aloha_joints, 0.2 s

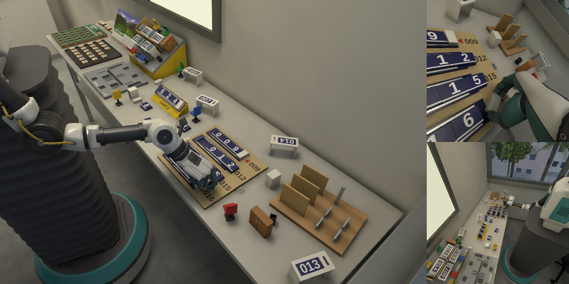R joints 13 10 69 -17 -54 46, 498 -372 40, 0 0 -100, 77 -64 0, 35, tips 15 21 125, 23 71 125, 6 71 125, -10 40 60, -21 40 55. Torso joints 458. Base. Camera 327 -931 754, 26 69 -68, 93 -37 -1
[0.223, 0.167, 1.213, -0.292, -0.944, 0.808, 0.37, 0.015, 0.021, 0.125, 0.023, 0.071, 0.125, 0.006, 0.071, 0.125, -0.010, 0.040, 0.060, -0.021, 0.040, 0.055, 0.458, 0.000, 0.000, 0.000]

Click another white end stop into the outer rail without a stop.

[0.206, 0.190, 1.266, -0.212, -0.943, 0.694, 0.21, 0.018, 0.056, 0.113, 0.022, 0.053, 0.120, 0.005, 0.053, 0.119, -0.010, 0.040, 0.058, -0.021, 0.040, 0.053, 0.458, 0.000, 0.000, 0.000]
